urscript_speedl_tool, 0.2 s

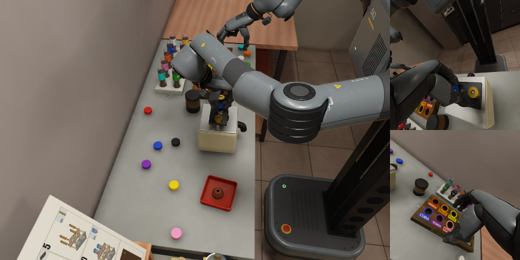R 135 645 969, -1 100 0, -99 -1 16, 73, tips 17 2 123, 28 91 125, 6 91 125, -13 40 67. L 70 666 664, 0 100 -2, -88 -1 -47, 19, tips 21 -28 124, 25 -61 124, 6 -65 125, -14 -43 56. Base. Camera 1642, -2 76 65, 100 2 0

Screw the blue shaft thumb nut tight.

speedl(in_tool([0.006, 0.002, 0.000, 0.00, 0.00, 0.00]), a=5) # right
rq_move(61) # right
set_thumb([0.000, 0.000, 0.000]) # right
set_index([0.000, 0.000, 0.000]) # right
set_middle([0.000, 0.000, 0.000]) # right
set_ring([0.000, 0.000, 0.000]) # right
speedl(in_tool([0.002, 0.001, 0.002, 0.00, 0.00, 0.00]), a=5) # left
rq_move(186) # left
set_thumb([-0.006, 0.023, 0.001]) # left
set_index([0.003, -0.029, 0.000]) # left
set_middle([0.000, -0.016, 0.000]) # left
set_ring([0.000, 0.003, 0.012]) # left
set_base([0.000, 0.000, 0.00])
